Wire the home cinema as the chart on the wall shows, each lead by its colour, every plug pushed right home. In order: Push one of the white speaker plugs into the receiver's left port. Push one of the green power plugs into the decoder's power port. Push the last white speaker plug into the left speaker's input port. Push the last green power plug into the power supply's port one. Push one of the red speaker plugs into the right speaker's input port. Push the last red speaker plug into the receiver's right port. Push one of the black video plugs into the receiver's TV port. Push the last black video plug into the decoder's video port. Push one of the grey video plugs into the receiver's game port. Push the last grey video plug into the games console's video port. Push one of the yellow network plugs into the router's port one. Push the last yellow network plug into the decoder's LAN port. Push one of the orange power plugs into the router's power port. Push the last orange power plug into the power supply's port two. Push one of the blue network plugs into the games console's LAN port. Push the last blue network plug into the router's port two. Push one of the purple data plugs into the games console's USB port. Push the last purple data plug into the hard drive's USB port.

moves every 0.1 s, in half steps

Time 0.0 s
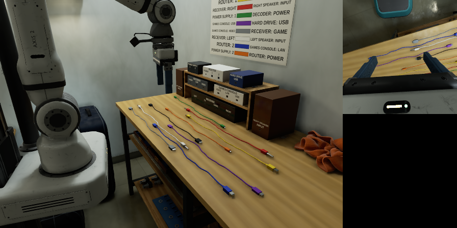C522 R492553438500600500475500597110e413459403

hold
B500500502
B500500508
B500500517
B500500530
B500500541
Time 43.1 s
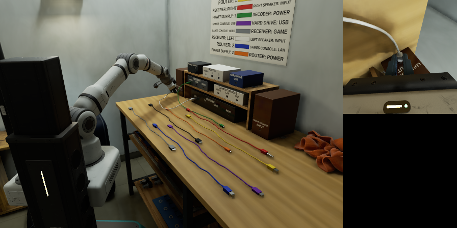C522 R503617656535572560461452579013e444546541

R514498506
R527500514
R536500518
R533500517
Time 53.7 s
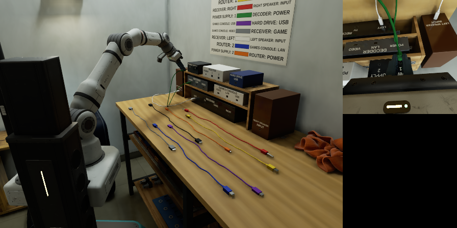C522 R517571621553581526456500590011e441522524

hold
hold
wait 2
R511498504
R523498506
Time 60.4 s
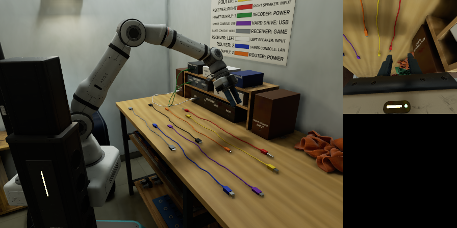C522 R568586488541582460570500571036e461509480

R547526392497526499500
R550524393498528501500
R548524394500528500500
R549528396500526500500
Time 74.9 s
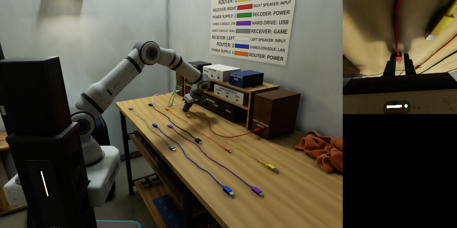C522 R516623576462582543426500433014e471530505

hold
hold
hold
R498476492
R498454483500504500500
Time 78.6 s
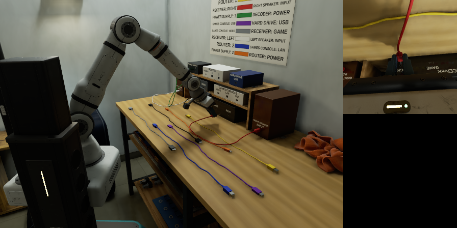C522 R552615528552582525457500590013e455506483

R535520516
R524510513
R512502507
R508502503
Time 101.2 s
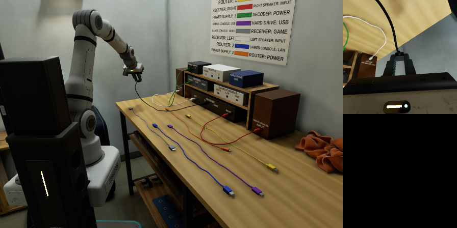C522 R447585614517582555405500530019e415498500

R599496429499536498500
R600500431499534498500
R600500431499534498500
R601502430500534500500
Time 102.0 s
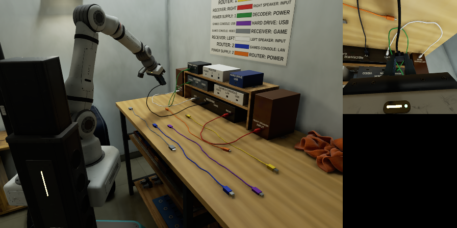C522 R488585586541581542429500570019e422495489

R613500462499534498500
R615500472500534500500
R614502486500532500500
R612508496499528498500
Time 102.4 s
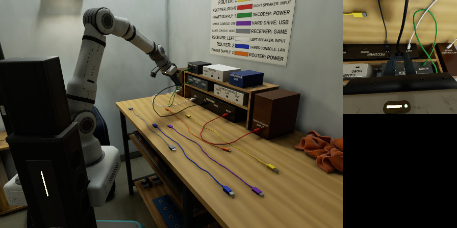C522 R508585580548581532445500583019e430499494

R603520509499520498500
R592528519499514498500
R571532523
R554530523
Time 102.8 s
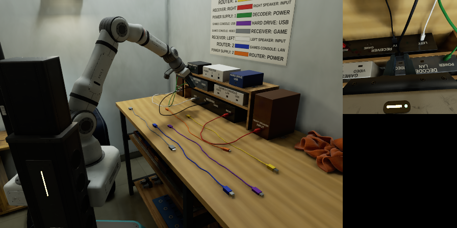C522 R529590583552582525457501590019e442507503

R536518518
R524508513
R512502507
R506500504
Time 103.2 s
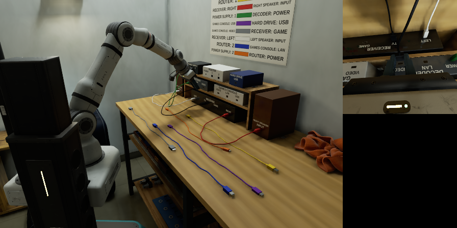C522 R535593585553581525457501590019e446511506

hold
hold
hold
R511500504
R522500509
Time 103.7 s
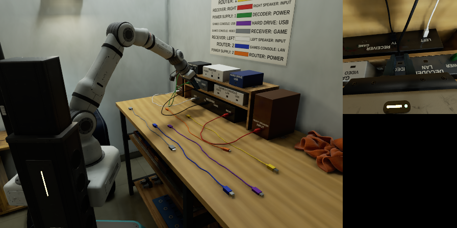C522 R536592586553581525457501590019e447511506

R527500509
R522498509502500499500
R520498508
R518500509
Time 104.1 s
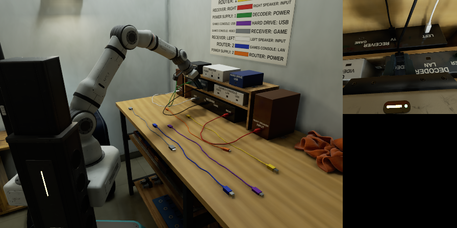C522 R540593587553581525457500590019e450514508

R514498506
hold
hold
R514502506
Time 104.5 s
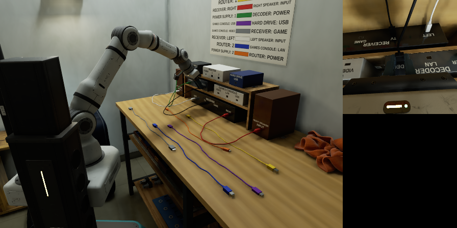C522 R541593588552582525457500590019e450515509

R518502509
R518502509
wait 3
R512502507
hold
hold
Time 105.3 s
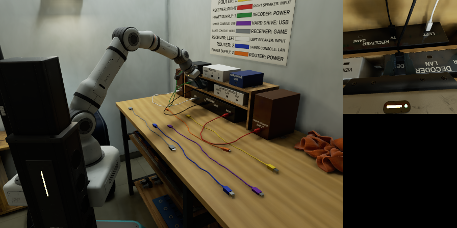C522 R542593588552582525457500590019e451516509

R504502503
R497502499
R495502498
hold
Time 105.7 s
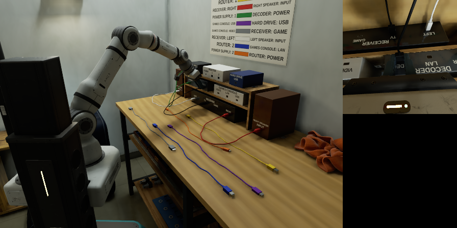C522 R542593588553581526457500590019e450515509

hold
R497500499499500503515
hold
hold
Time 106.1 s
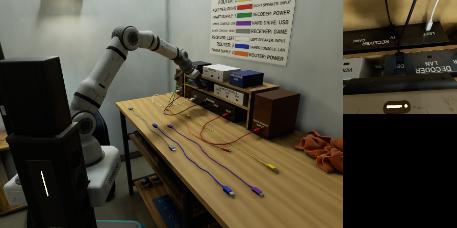C522 R542593588553581526457500590019e450515509

hold
R500500500
hold
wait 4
R486478494500500500507
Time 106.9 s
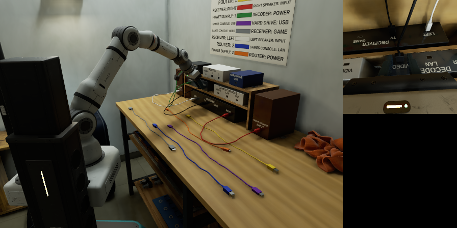C522 R542593588553581525457500590034e450515509

R469458486500496500508
R446440477500484500500
R433442473500470500500
R421456476500462500500
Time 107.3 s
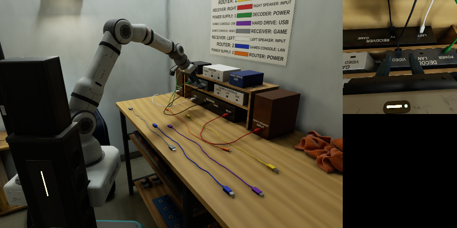C522 R532583584550581531447500585042e443506501

R415474486500460500500
R411500500498458501500
R408518508498458501500
R405528511500458500500
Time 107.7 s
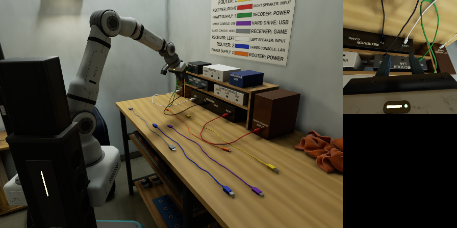C522 R514581583539581543425500566042e434499493

R402532515500458500500
R402534515499458503500
R402534515499458503500
R402534515500458500500
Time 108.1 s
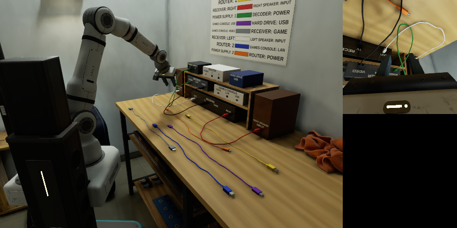C522 R497587586526582552411500545042e429497490

R402534513500458500500
R402534513498458501500
R402534513498458501500
R402534513500458500500
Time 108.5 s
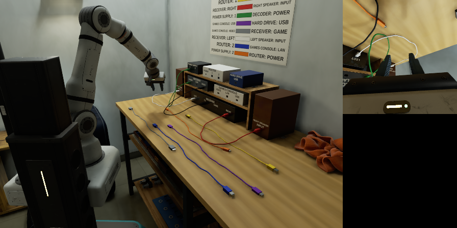C522 R474595589508582557401500514042e426496491

R402534513500456500500
R401534511500456500500
R401534511498458501500
R402534510499458503500
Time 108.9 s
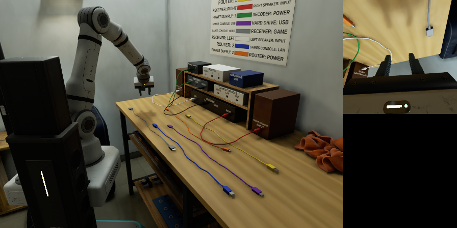C522 R456601592493582557401501488042e423497494

R404532509501458502500
R417528508500464500500
R429522506500470500500
R449518505500478500500
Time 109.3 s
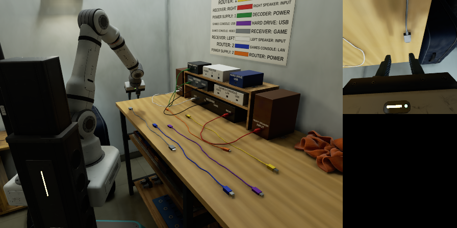C522 R437608594477582553409500460042e422498498

R465512502500484500500
R479506502
R489504501501496502500
R496502500
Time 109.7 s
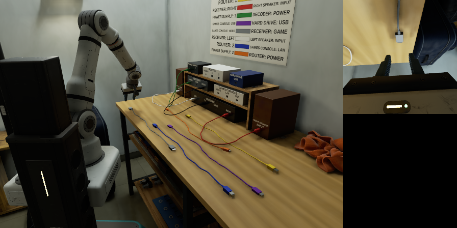C522 R431610594473582551412500453042e421499500

R499500498500498500500
R500498500
hold
R500506500500500500495
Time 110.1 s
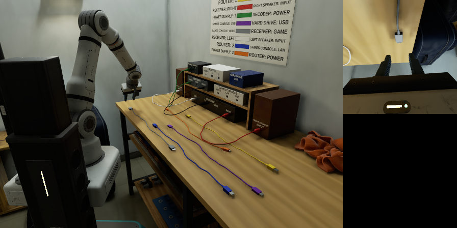C522 R431610594473582551412500452042e421499500

R503534492500504500500
R505564487498506501500
R504564489
R503544496500502500500
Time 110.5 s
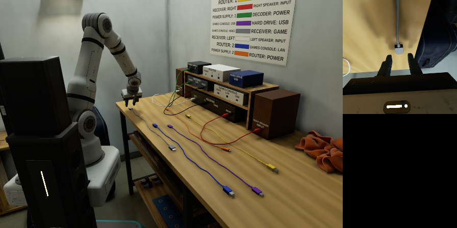C522 R432620593474582551411499454037e423502505

R501524497
R500514500
R500506500
hold
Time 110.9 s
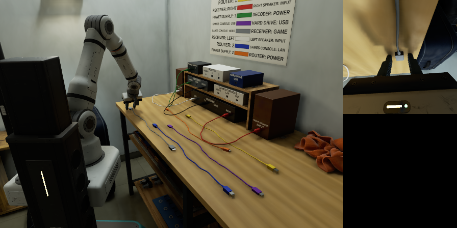C522 R432623593474582551411500455037e424503507

hold
R500500500500500500463
hold
hold
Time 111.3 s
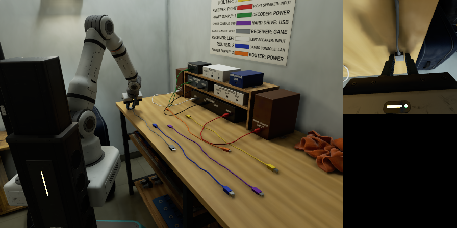C522 R432623592474582551411500455021e424503507

hold
hold
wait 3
R505466484500506500500
R509438464500514500500
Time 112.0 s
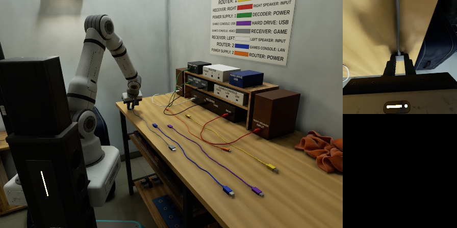C522 R432623592474582551411500455019e424502505

R514438437500526500500
R521466425500534500500
R541484430500540500500
R564486439500542500500
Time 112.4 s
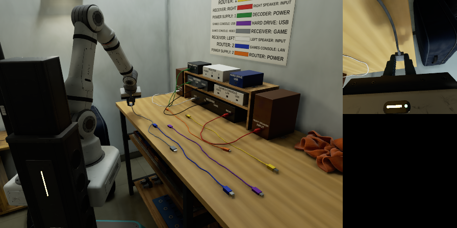C522 R437612578486582556403500477019e419495489

R582486448500542500500
R592486452500542500500
R599484456499542498500
R599484457499542498500
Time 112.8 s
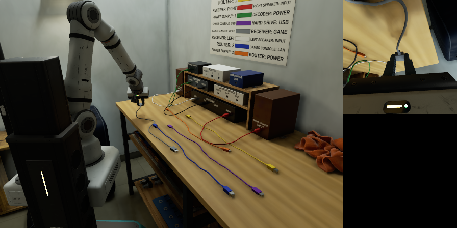C522 R452610569501581558400499503019e419492482

R599484457499542498500
R599486456500540500500
R599486456500540500500
R599484456500542500500
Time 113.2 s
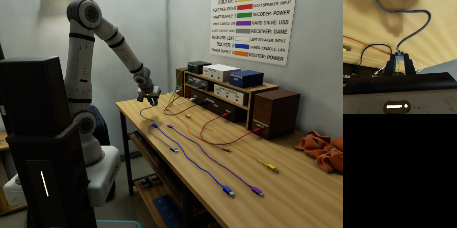C522 R475606559519581555406499534019e421492478

R600484459499542498500
R597486461499540498500
R582488471499534498500
R564492480499526498500
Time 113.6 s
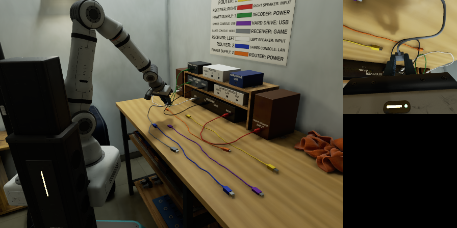C522 R494603551534582547419500558019e424492477

R554494487499522498500
R552496488500522500500
R551492490502522499500
R550494493500520500500
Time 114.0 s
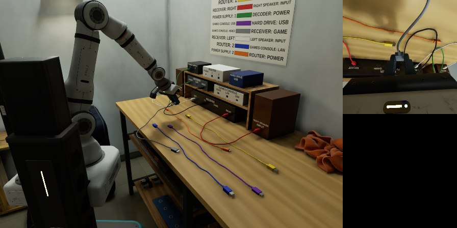C522 R503602549540582542428500569019e427493478

R554496496500520500500
R555496495500522500500
R554498496500522500500
R554498500500520500500
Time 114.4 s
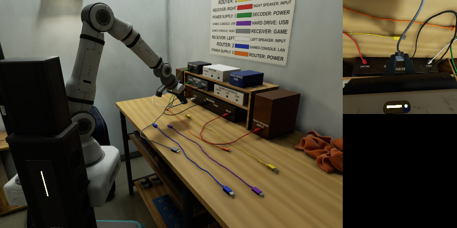C522 R514602548546582536438500579019e432495481

R556500501502520499500
R559502502502520499500
R572514509500520500500
R585530518500518500500
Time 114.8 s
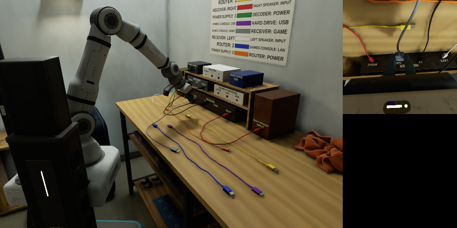C522 R526602548550581530450499587019e439499486

R585548527499512498500
R574554528499506498500
R560550526
R549542523
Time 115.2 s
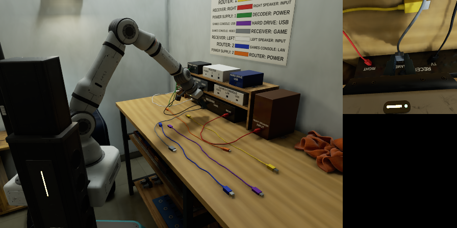C522 R542612553552582525457500590019e453509495

R533524517502500499500
R523510511
R514502506
hold
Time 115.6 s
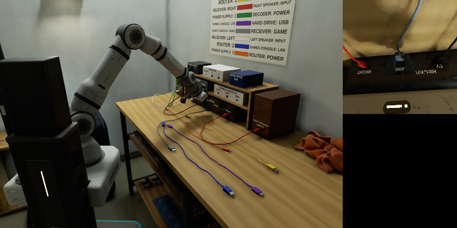C522 R549616556553581525457500590019e457513498

R502500504
R501498502
R500500500
hold
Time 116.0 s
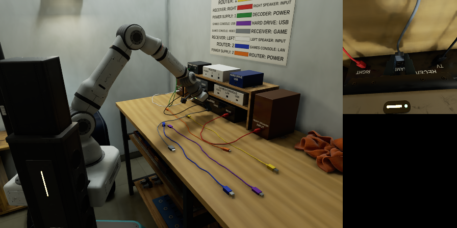C522 R549616557553581525457500590019e458513498

R502500499
R513498503
R523500506498500501500
R525500510
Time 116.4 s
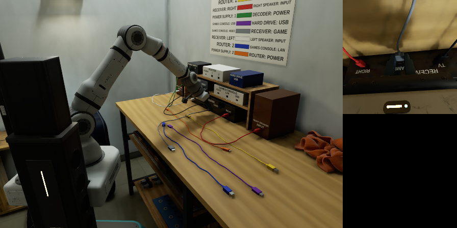C522 R551616557553581525457500590019e459514498

R522500509
R520498508
R520498508
hold
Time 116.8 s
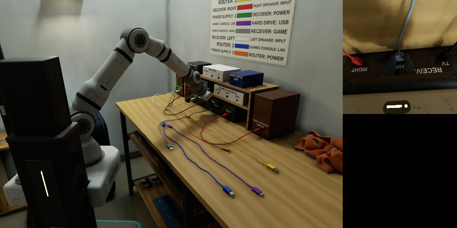C522 R555616559552582524457500590019e461517500

hold
hold
R514502506
R518502509
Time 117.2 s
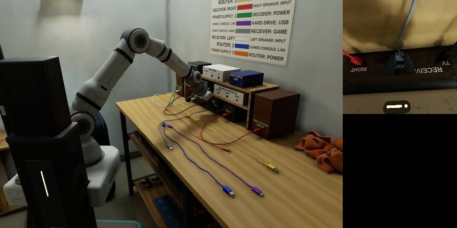C522 R555616559551582524457500590019e462517500

R518502509
R512502505
hold
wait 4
R505502502
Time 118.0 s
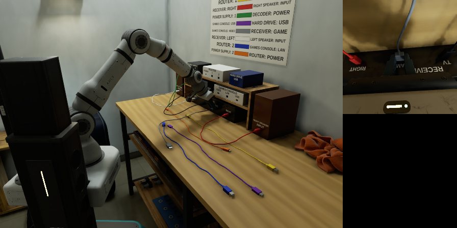C522 R556616560551582524457501590019e462518500

R497502499
R496502497
hold
hold
